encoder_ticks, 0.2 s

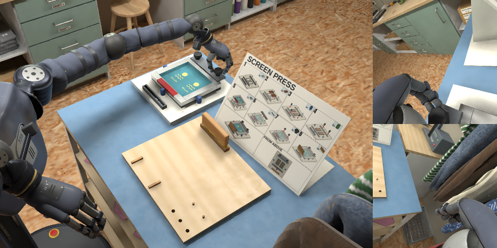R joints 121 59 -67 132 -80 105 -106, 362 -200 1199, 0 0 -100, 100 0 0, 96, tips 15 -12 123, 21 106 124, 4 106 125, -13 107 122, -28 104 102. L joints 72 63 -57 40 87 -61 -26, 602 660 950, 0 0 -100, -100 -7 0, 33, tips 14 -22 124, 24 -70 125, 7 -70 125, -10 -40 60, -21 -40 55. Torso joints 662. Base. Camera 659 -585 1933, -10 68 -72, 99 15 0
3426,2715,1282,3549,1134,3244,842,96,15,-12,123,21,106,124,4,106,125,-13,107,122,-28,104,102,2873,2769,1404,2501,3036,1350,1753,33,14,-22,124,24,-70,125,7,-70,125,-10,-40,60,-21,-40,55,662,0,0,2048

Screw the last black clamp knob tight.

3425,2715,1281,3548,1133,3243,841,96,15,-12,123,21,106,124,4,106,125,-13,107,122,-28,104,102,2867,2808,1343,2621,2917,1396,2068,39,15,-19,124,24,-73,125,7,-73,125,-10,-40,61,-21,-40,55,662,0,0,2048
